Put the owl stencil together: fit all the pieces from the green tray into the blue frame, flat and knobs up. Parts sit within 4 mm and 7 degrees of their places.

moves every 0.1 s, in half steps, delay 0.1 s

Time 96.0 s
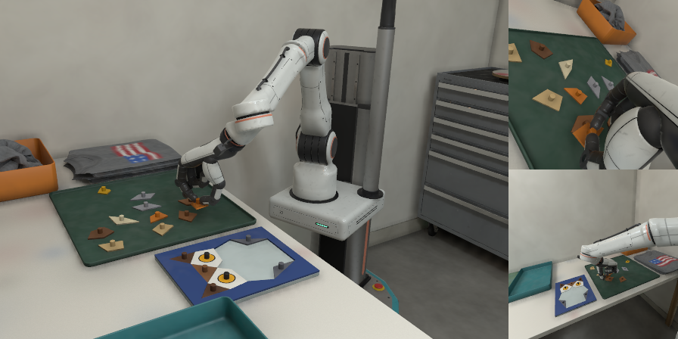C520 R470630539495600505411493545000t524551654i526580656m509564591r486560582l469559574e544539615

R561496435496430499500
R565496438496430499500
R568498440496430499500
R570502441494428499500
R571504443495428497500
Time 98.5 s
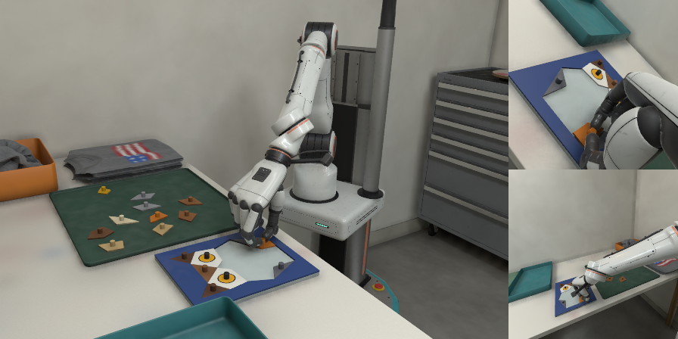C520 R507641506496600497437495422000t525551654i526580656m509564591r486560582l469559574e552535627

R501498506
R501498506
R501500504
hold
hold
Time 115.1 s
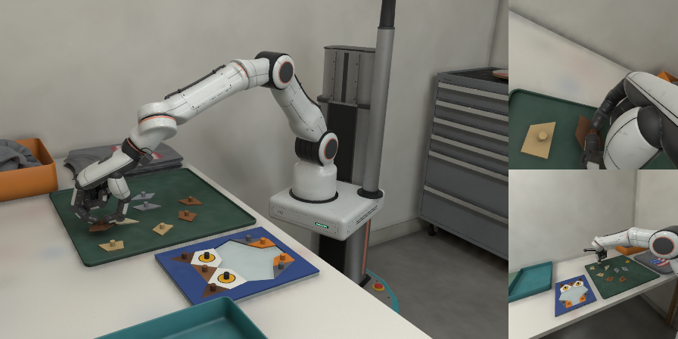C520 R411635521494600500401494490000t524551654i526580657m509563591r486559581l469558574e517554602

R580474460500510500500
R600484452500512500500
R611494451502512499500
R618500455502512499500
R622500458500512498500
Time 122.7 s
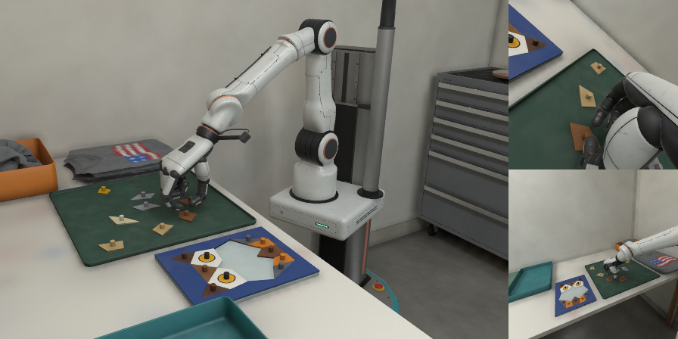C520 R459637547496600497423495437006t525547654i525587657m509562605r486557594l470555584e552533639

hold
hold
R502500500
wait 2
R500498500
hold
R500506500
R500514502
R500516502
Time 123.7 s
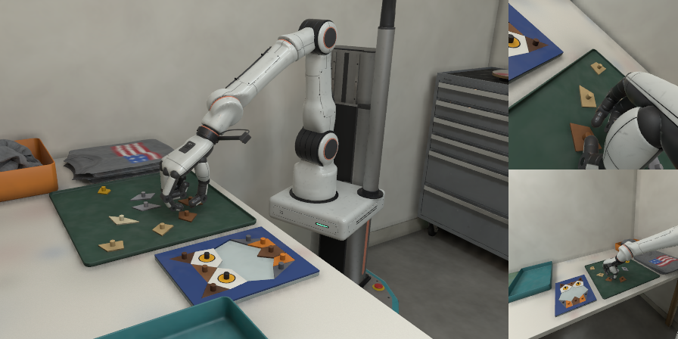C520 R459638546496600497423495437006t525547654i525587657m509562605r486557594l470555584e552533638

R500516500t500502500i500496499
R500512500t500505500i501494499
R500508502
Ri501495500
Rt500498500i499500500
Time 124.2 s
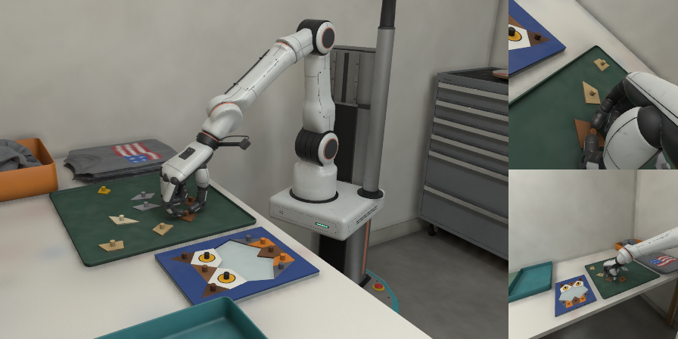C520 R458642546496600497423495437000t525551654i526582656m509562605r486557594l470555584e550534637

Rt500500499i500498499m500500499r500500499
Rt500502498i500497498m500499495r500500496l501501497
R502500500t500502499l501501496
R502500500t500503499i500497499m500500495r500500496
Rm500500495r500500496l501501496
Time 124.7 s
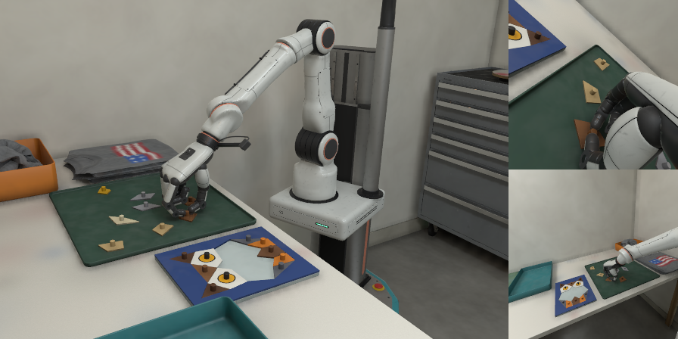C520 R459642546496600497423495437000t525551654i526581656m509561601r486557590l470556581e550534637

R500500502r500500496
Rm500500496r500501496l500501497
Rm500500496r500501496l500501497
hold
R500492500m500501497r499501497l500501498
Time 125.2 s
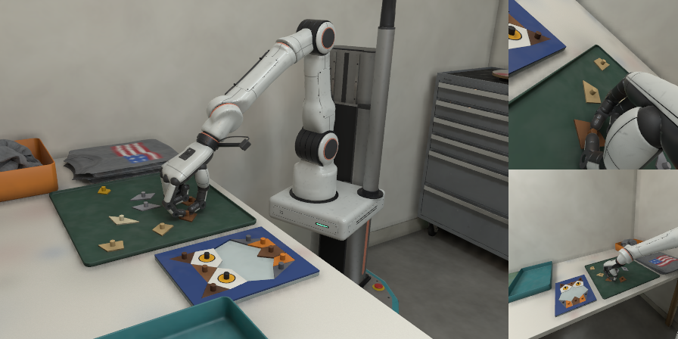C520 R459642547496600497423495437000t525551654i526580656m509561594r486558584l470558576e550534637

R502480500
R502466499500498500500m500502498r499502498l500501499
R504458493500492500500
R510456478500482500500
R519462465500472500500
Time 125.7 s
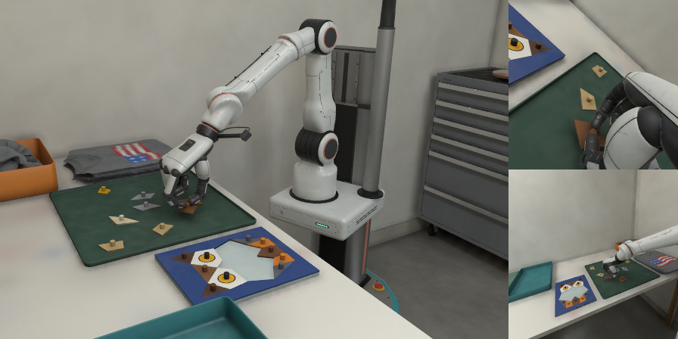C520 R459635545496600497425495434000t524551654i526580656m509563591r485559582l469559574e552533639

R526474451500462500500
R531486442500454500500
R536494435499450498500
R544498430497446497500
R551500426497440497500
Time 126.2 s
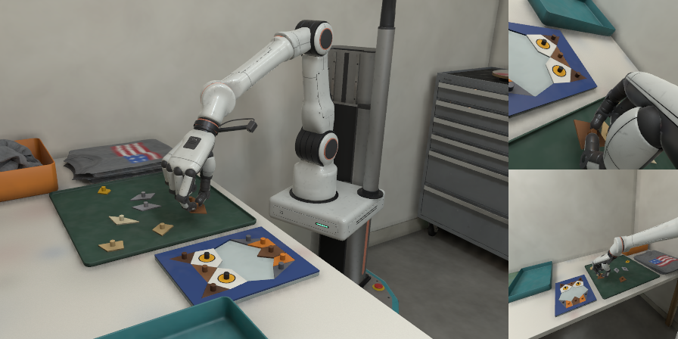C520 R468630530497600497458496409000t524551654i526580656m509563591r485560581l469559574e548534635

R558504424499438498500
R560508424497438497500
R561512428497440497500
R556516438497446497500
R549518452497458497500
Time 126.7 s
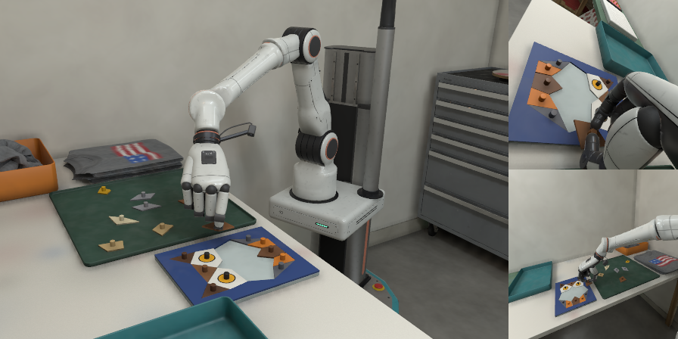C520 R484632509499600496515496401000t524551654i526580656m509563591r485560581l469559574e538538621

R535516467497470497500
R518510484499484498500
R507506496499494498500
hold
R500500502499500498500
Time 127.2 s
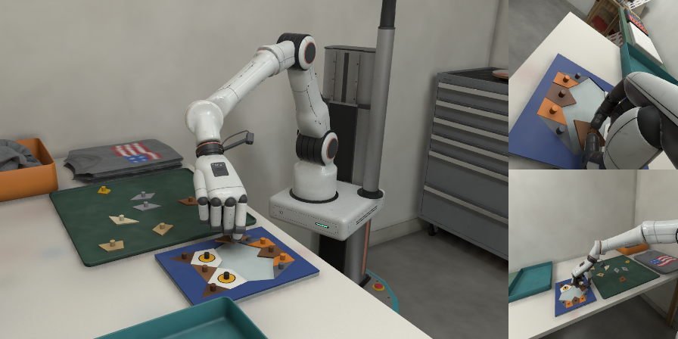C520 R490636502501600496534495406000t524551654i526580656m509563591r485560581l469559574e533542613

R500498502
hold
R501502502
R501510502
R501514502
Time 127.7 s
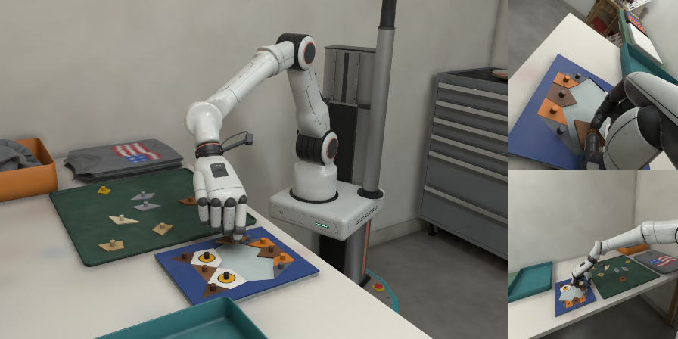C520 R490636502502600495534495406000t524551654i526580656m509563591r485560581l469559574e533542613

R500516502500502500500
R500514502
R501510502
R501506502
R499502506
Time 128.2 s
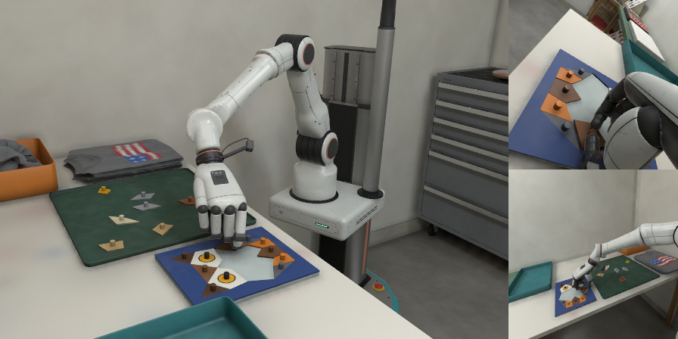C520 R490640502502600495533495406000t524551654i526580656m509563591r485560581l469559574e533542612

R496500507
R497498505
R497500503
R499500504
hold
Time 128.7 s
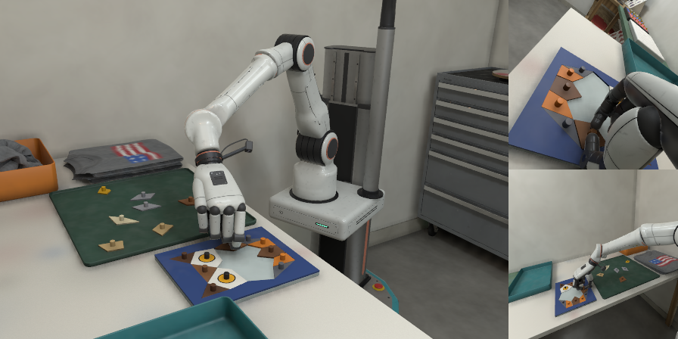C520 R490641503502600495533495406000t524551654i526580656m509563591r485560581l469559574e532542612

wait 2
Rt500502500i500498500
Rt500501500i500499500
Rt500499500i500501500
Rt500498500i500502500
R500496502t500497500i500503500
R500494502t500497500
R501488502i499503500m500499503r500499502l500499502
R500482502m500499508r500498506
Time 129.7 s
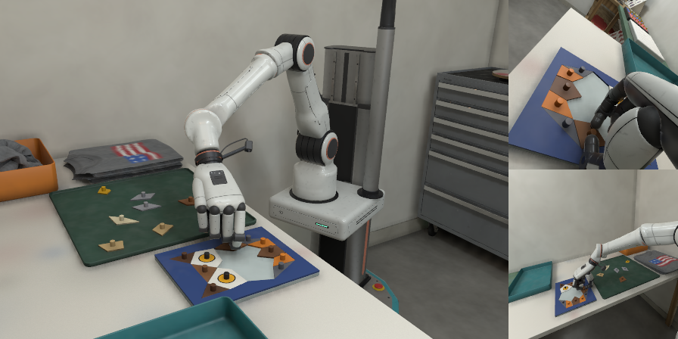C520 R490641503502600495533495406004t524548654i526583657m509563591r485560581l469559574e532542612

R497472505m500500509r500499505l501497505
R491466512i500501500l501499504
R476464529m500500503r500500503
R461468552500498500500m500500503r500500503l500500502
R444476579m500500503r500500503l500500502
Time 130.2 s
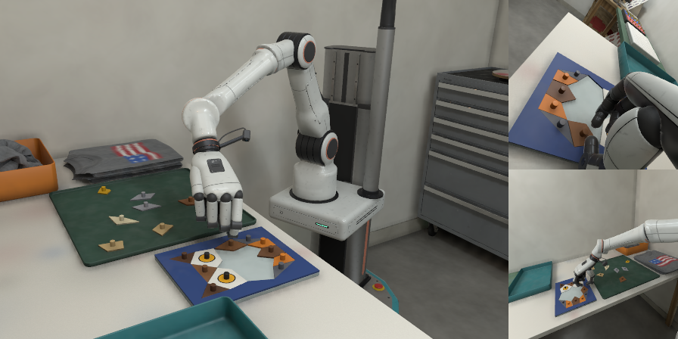C520 R487633506502600495533495406006t524547654i525586657m509563600r486558587l469557579e533541615

R433488597m500500503r500500503l500500502
R429496612502498499500m500500503r500500503l501500502
R434500620r500500503l501500502
R442504620502498499500m500500502r500499502
R450510622504496499500l500499502
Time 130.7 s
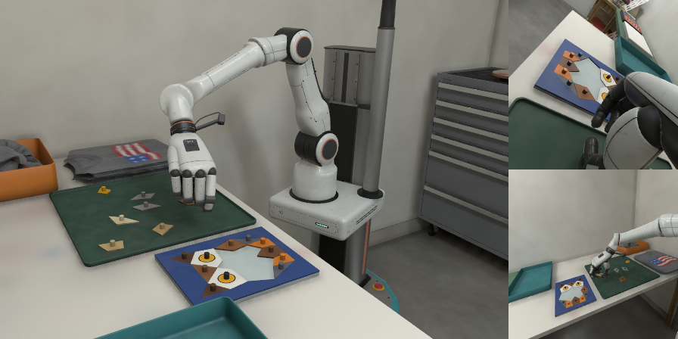C520 R470630533502600494535493406006t524547654i525586657m509562605r486558592l469557583e532539625

R459516618
R467520609l501499501
R478522591
R485522568504498501500
R492518539
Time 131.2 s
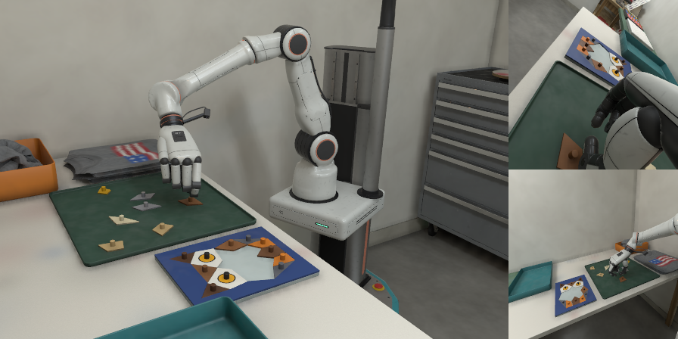C520 R460634563502600494536493407006t524547654i525586657m509562606r486557594l470555584e531538633

R498512518
R501508506
R501502502
hold
hold
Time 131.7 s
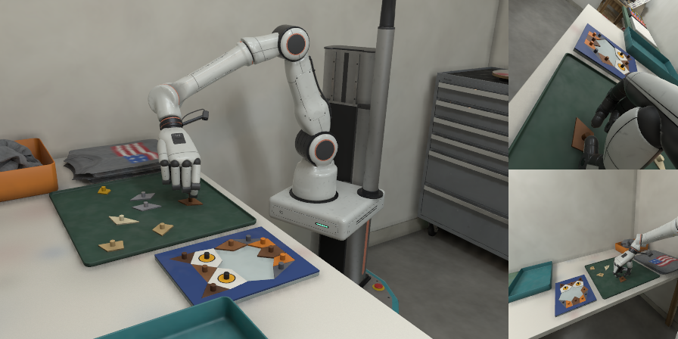C520 R458637568502600495537495407006t524547654i525586657m509562606r486557594l470555584e530538633

R502506500
R502514500
R501518502
R501516502t500502501i500497500
R502510500t500505501i500495500
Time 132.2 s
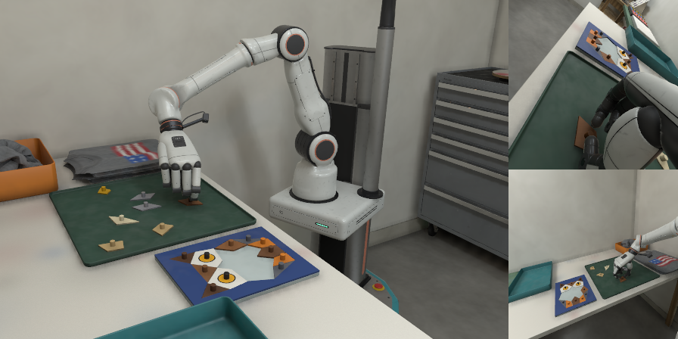C520 R459640569502600496537495407006t524547654i525586657m509562606r486557594l470555584e530538633

R502506500
R500502500500500500500t500504500i501495500
Rt500499500i501495500
Rt500500499i500498499m499500499
Rt500502498i500497498m500499495r500500496l500501497
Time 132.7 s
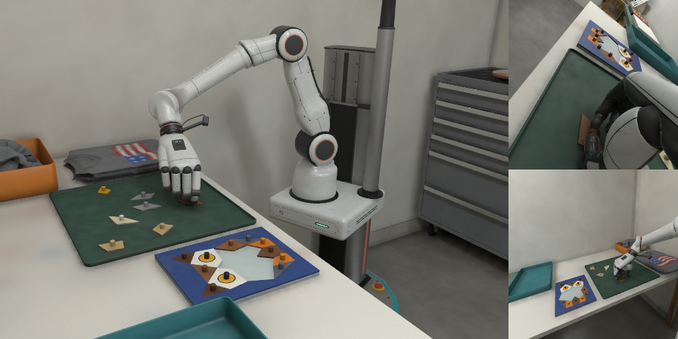C520 R459642568502600496537495407000t524551655i526581657m509562606r486557594l470555584e529538633

R501500502t501504498l501500496
R501502502t501505498i501497498m500500495r500500496l501501496
Rm500500495r500500496l501501496
Rr500501496
Ri500497499m500500496r500501496l500501497
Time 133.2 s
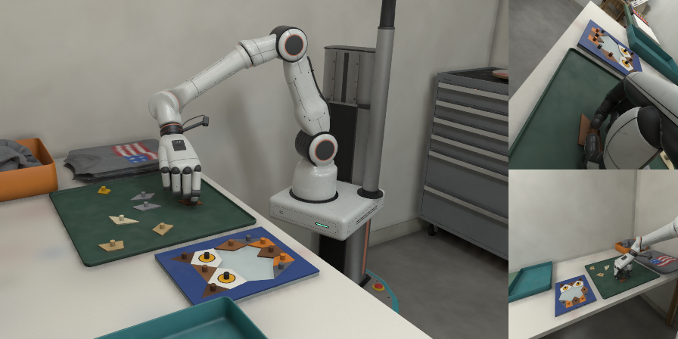C520 R459642569502600496537495407000t525551654i526580656m509562599r486557589l470557580e529538633

Rm500500496r500501496l500501497
R502498500
R502490500m500501497r500501497l500501497
R502480499
R501468496500502500500m500501498r499502498
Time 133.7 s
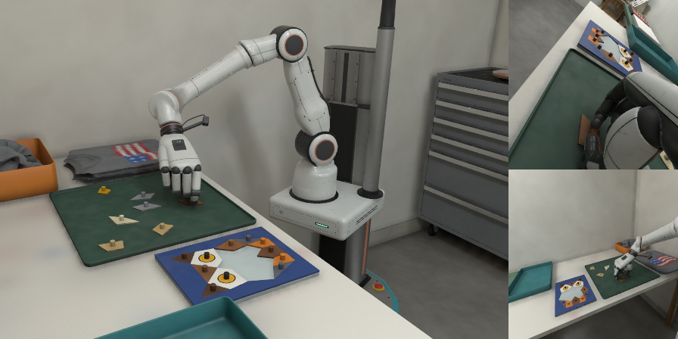C520 R459642569502600496537495407000t525551654i526580657m509562593r486558583l470558575e529538633

R502460490500506500500
R504458474500518500500
R507462452500530500500
R513472429500544500500
R519484414500556500500
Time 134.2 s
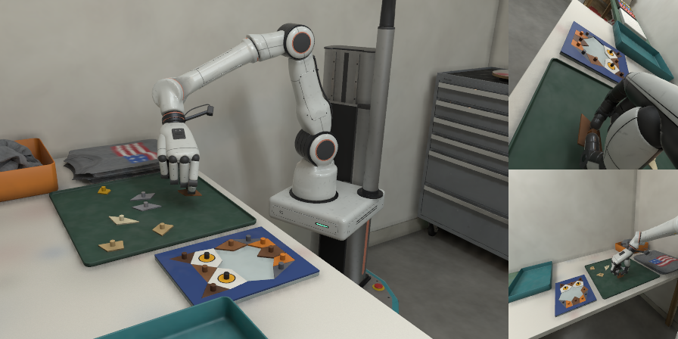C520 R459632562502600496524495403000t525552654i526580657m509563591r485559582l469559574e535536634

R521492415498554501500
R524496419497550503500
R524498428497546503500
R523498438497540505500
R523498450497532505500
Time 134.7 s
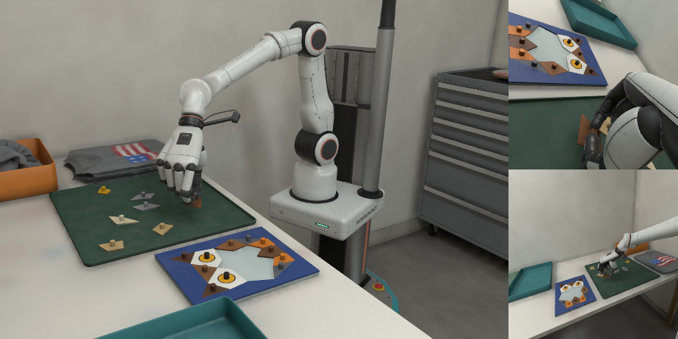C520 R464630540501600497476497403000t525552654i526581657m509563591r485559581l469559574e545534634

R522496452497530503500
R522498452498530501500
R522498454498528501500
R523498456500526502500
R525498455500526502500
